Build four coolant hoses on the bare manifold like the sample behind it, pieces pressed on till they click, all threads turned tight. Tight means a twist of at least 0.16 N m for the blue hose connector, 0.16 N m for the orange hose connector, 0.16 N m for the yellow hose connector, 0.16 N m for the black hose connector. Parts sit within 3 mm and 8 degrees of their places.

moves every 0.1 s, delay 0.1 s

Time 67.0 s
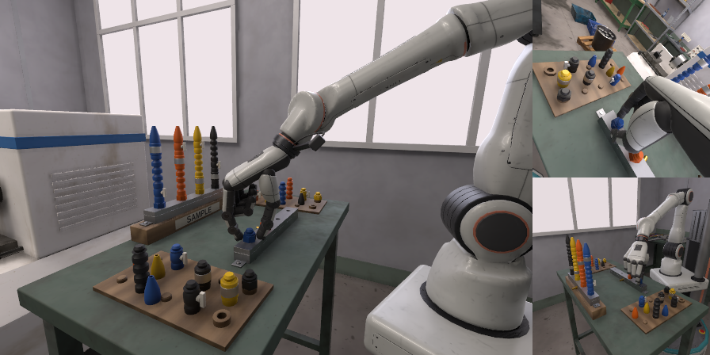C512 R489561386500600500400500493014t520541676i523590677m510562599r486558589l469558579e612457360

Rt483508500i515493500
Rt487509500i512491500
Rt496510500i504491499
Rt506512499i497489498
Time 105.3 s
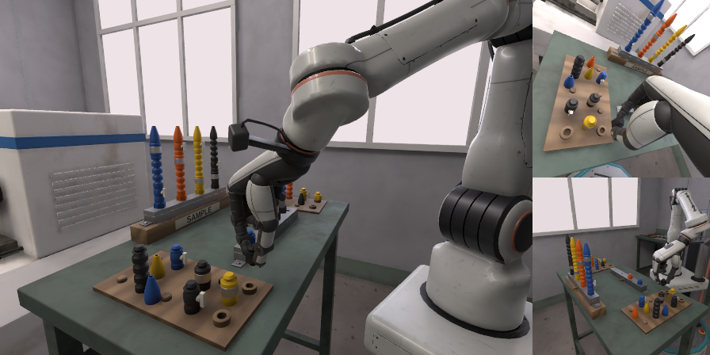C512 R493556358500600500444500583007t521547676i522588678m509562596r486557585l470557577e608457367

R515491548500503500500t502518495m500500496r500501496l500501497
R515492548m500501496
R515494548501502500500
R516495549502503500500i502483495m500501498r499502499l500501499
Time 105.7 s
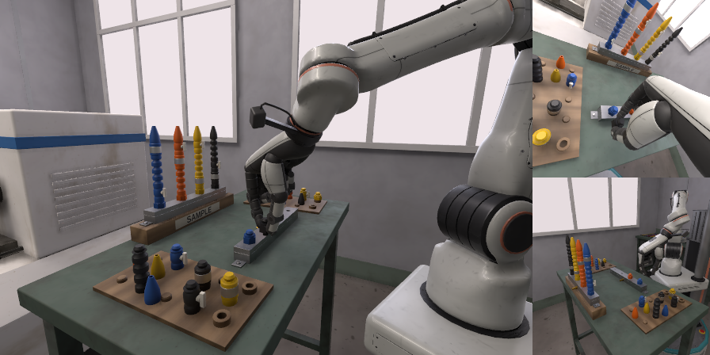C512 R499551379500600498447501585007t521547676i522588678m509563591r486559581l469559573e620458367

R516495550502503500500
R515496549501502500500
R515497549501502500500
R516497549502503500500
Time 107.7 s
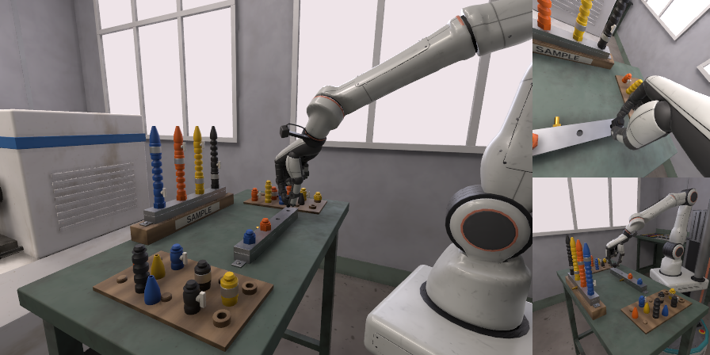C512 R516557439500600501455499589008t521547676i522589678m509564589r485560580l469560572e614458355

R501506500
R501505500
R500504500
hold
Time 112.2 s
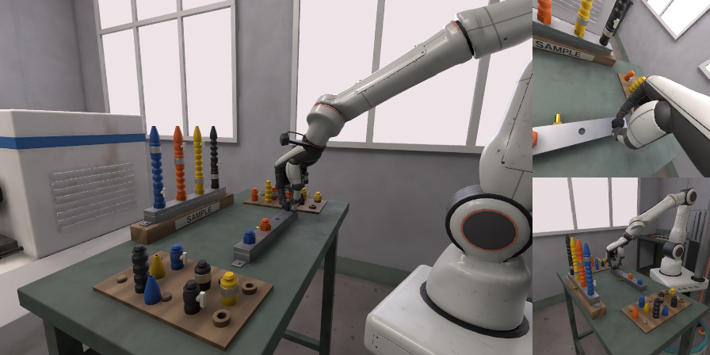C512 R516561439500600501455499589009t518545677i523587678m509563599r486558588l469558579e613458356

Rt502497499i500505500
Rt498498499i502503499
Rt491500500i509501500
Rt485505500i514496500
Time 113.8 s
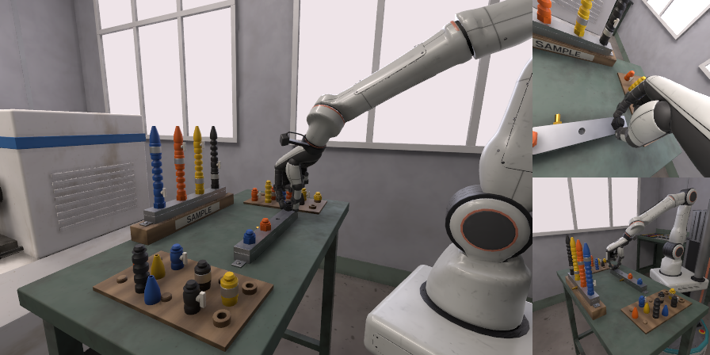C512 R516561439500600501455499589005t511548677i530585678m509563599r486558588l469558579e613458356

Rt513514496i495488496
Ri497488496
Rt504500499i498502499
Rt502497499i499505500
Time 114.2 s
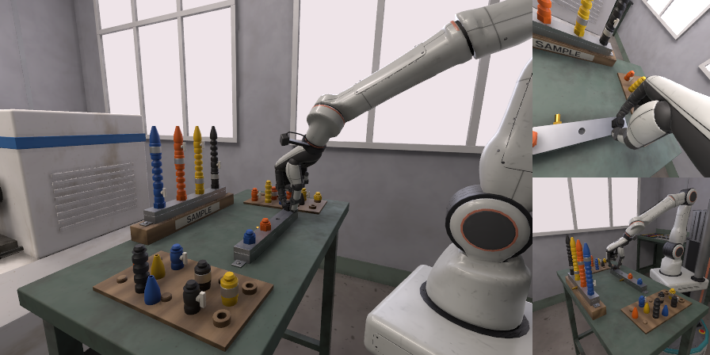C512 R516561439500600501455499589009t518545677i523587678m509563599r486558588l469558579e613458356

Rt500497499i501504500
Rt494499500i506502500
Rt487503500i512498500
Rt484508500i515493500
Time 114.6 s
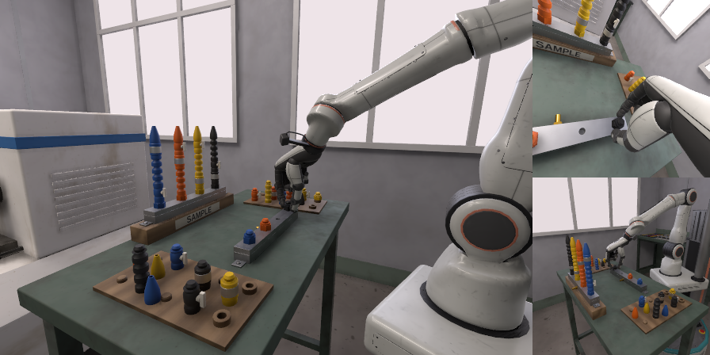C512 R516561439500600501455499589014t519542676i524592678m509563599r486558588l469558579e613458355

Rt488510500i512491500
Rt496510500i504491499
Rt505512499i497489498
Rt511513498i494487496
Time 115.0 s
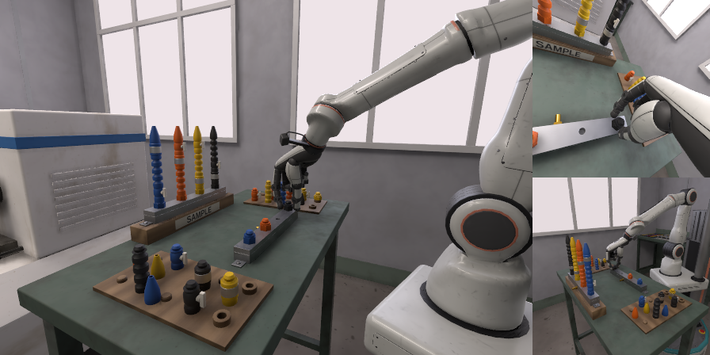C512 R516561439500600501455499589000t503553677i539582677m509563599r486558588l469558579e613458356

Rt512508499i495491497
Rt512507499i495492497
Rt512507499i494492497
Rt513508498i494492497
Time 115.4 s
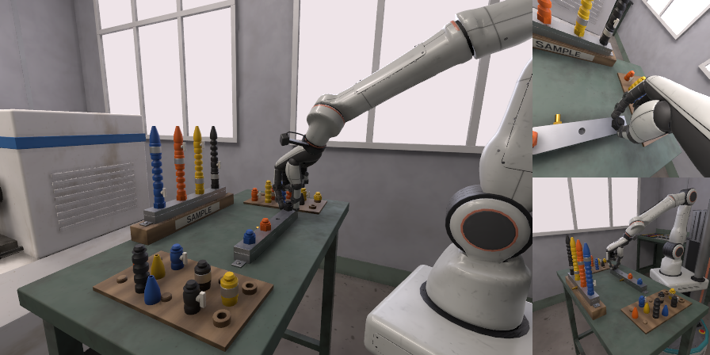C512 R516561439500600501455499589000t506552677i536582678m509563599r486558588l469558579e613458355

Rt513509497i493492496
Rt514510497i493491496
Rt514512496i494490496
Rt513513496i495488496
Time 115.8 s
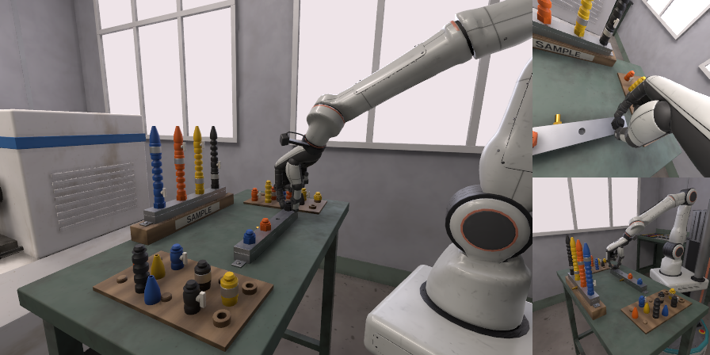C512 R516561439500600501455499589006t512547677i528586678m509563599r486558588l469558579e613458356

Rt512515496i497488496
Rt506500499i497501499
Rt504498499i499504499
Rt502497499i500505500
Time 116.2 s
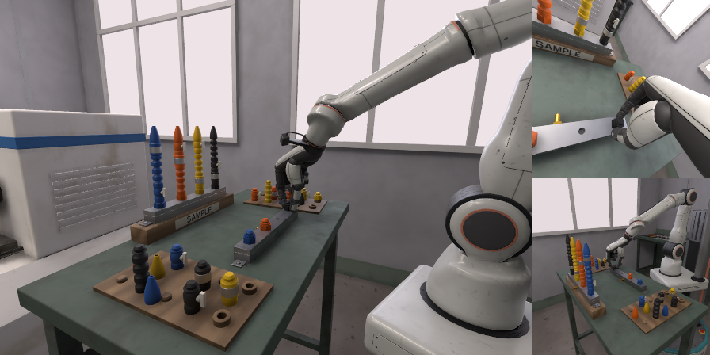C512 R516561439500600501455499589010t520544677i522589678m509563599r486558588l469558579e613458355

Rt497498500i504503500
Rt490501500i510499500
Rt484506500i515494500
Rt484509500i513491500
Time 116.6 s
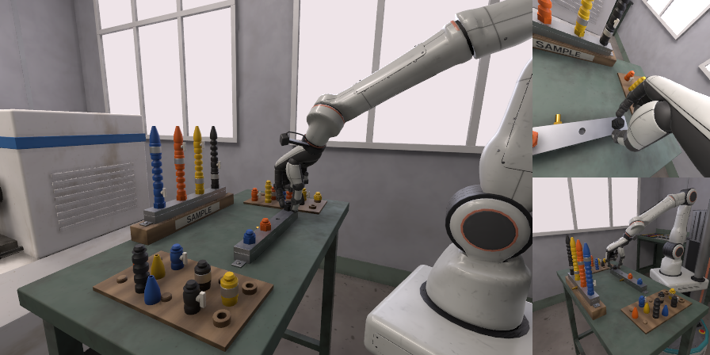C512 R516561439500600501455499589013t514543677i530591678m509563599r486558588l469558579e613458356

Rt492510500i507491500
Rt502511499i499490498
Rt509513499i494488497
Rt511512498i494488496
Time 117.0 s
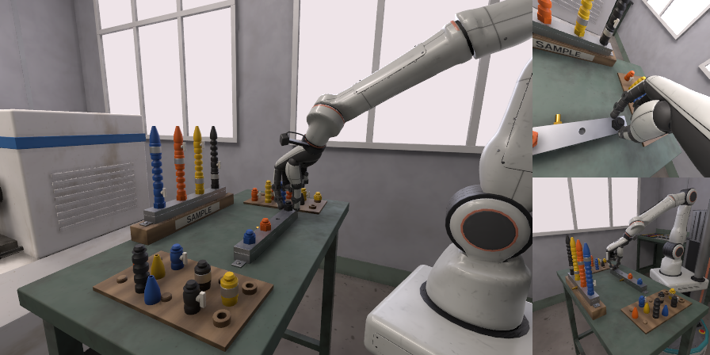C512 R516561439500600501455499589000t504554677i538580677m509563599r486558588l469558579e613458356

Rt512508499i495492497
Ri495492497
Rt513507498i494492496
Rt513508497i493492496
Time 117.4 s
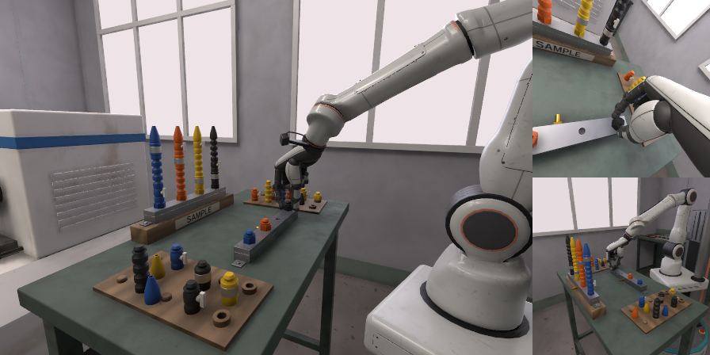C512 R516561439500600501455499589000t506552677i535582678m509563599r486558588l469558579e613458355

Rt514510497i493491496
Rt514511496i494490496
Rt514513496i495489496
Ri496488496
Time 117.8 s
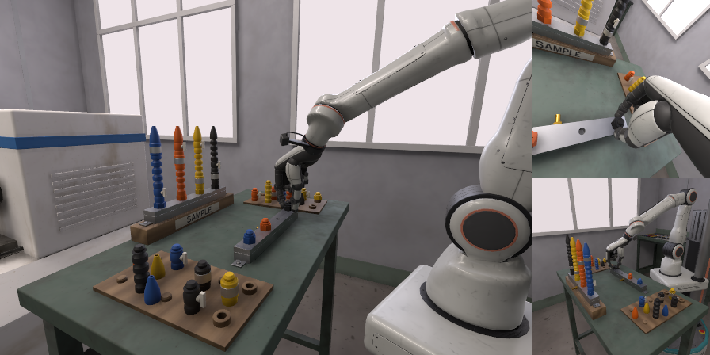C512 R516561439500600501455499589007t514547677i527586678m509563599r486558588l469558579e613458356

Rt511515496
Rt504499499i498503500
Rt502497499i499505500
Rt499497499i501504500
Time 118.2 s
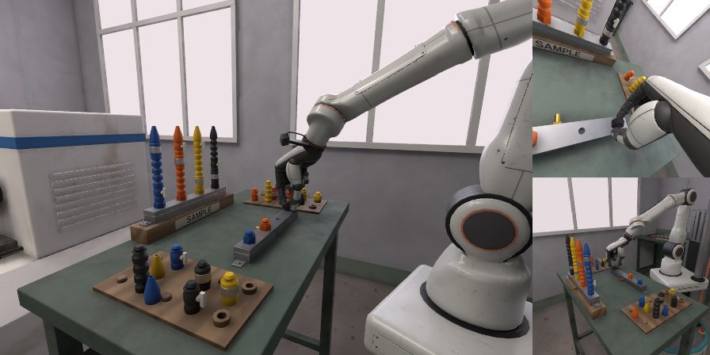C512 R516561439500600501455499589010t520545677i522588678m509563599r486558588l469558579e613458355

Rt492500500i507501500
Rt486504500i513497500
Rt484508500i515493500
Rt489510500i511491500
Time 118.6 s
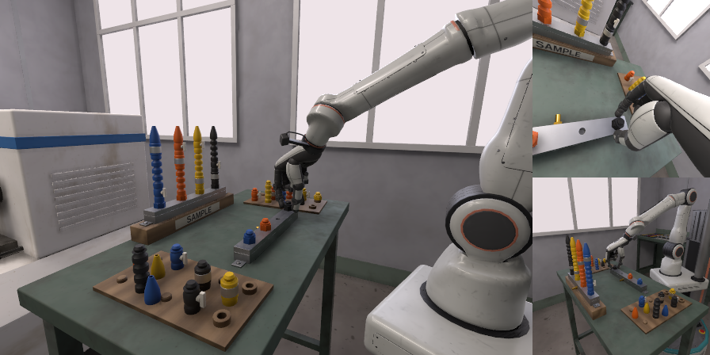C512 R516561439500600501455499589011t510544677i532590678m509563599r486558588l469558579e613458356

Rt498510500i503490499
Rt507512499i496488497
Rt511513498i493487496
Rt512508499i495492497
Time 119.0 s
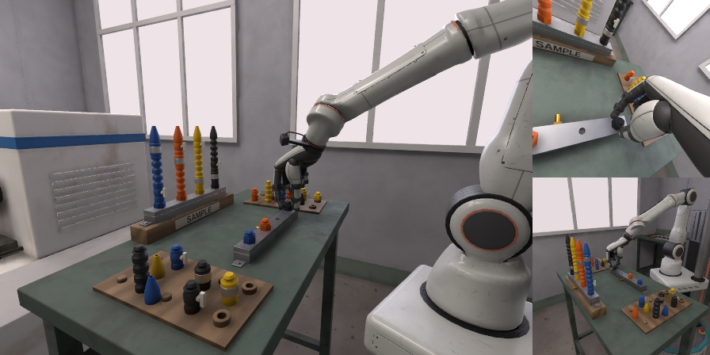C512 R516561439500600501455499589000t504554677i538580677m509563599r486558588l469558579e613458356

Rt512507499i495492497
Rt513507499i495492497
Rt513508498i494492496
Rt514509497i493491496
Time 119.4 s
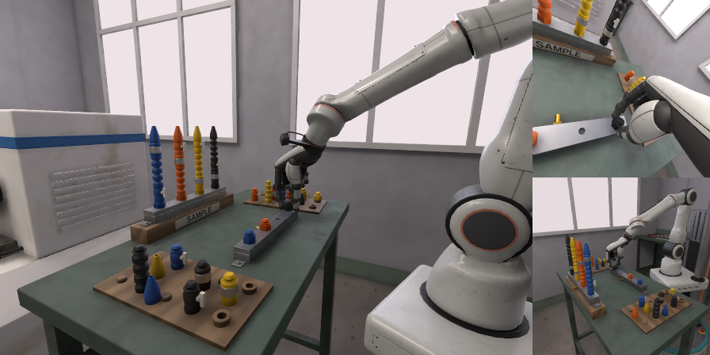C512 R516561439500600501455499589000t507551677i535582678m509563599r486558588l469558579e613458355

Rt515510496i493491495
Rt514512496i493490496
Rt513514496i495488496
Rt511515496i497487496
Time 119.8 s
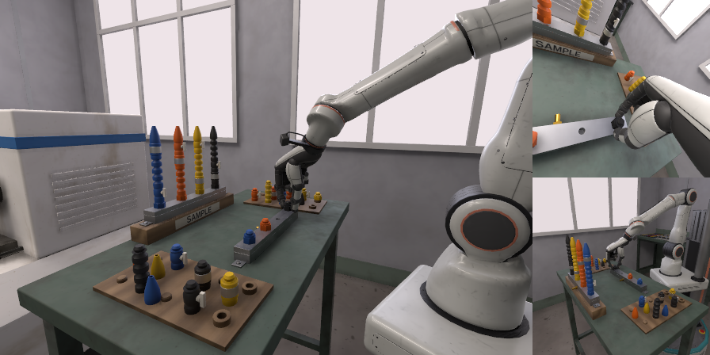C512 R516561439500600501455499589007t514546677i527587678m509563599r486558588l469558579e613458356

Rt504500500i497501500
Rt503497499i499504499
Rt501497499
Rt496499499i505502500
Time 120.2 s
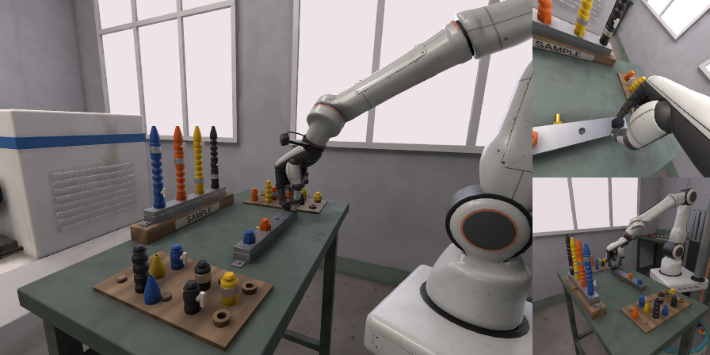C512 R516561439500600501455499589012t520543677i522590678m509563599r486558588l469558579e613458355

Rt488502500i511499501
Rt484507500i515494500
Rt485509500i513492500
Rt495510500i506491499
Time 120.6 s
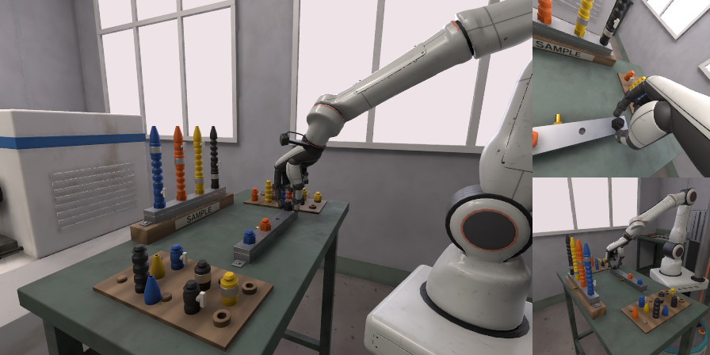C512 R516561439500600501455499589008t506546677i536588678m509563599r486558588l469558579e613458356

Rt504511499i498489498
Rt511513499i494487497
Rt512508499i494491497
hold
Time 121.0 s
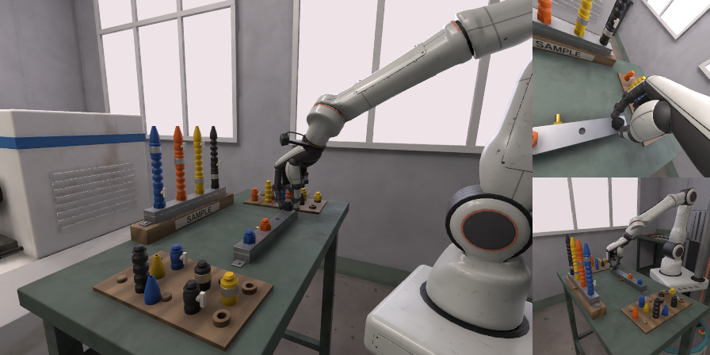C512 R516561439500600501455499589000t504554677i537580678m509563599r486558588l469558579e613458356

Rt512508499i495492497
Rt512508498i494492496
Rt514509497i494492496
Rt514510497i493491496
